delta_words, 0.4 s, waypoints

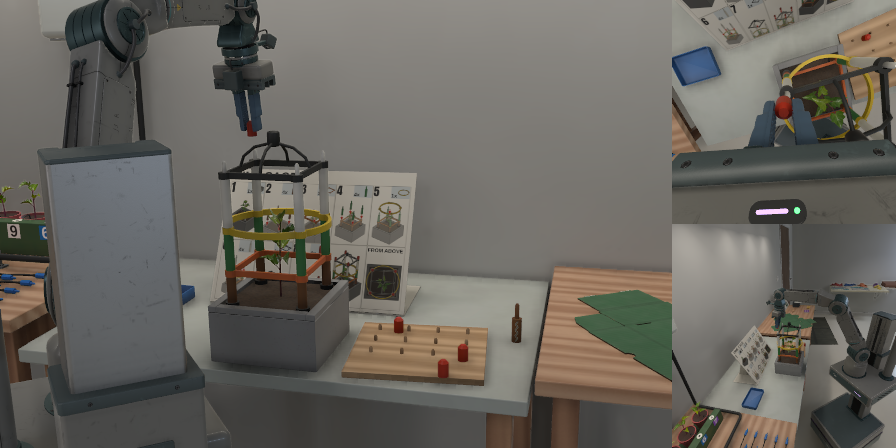R -170 202 1631, 8 99 14, 87 0 -49, 18. Base. Camera 1367, -1 24 97, 100 3 0

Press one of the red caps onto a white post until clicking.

R right 5 down 20 close 18 B500500500
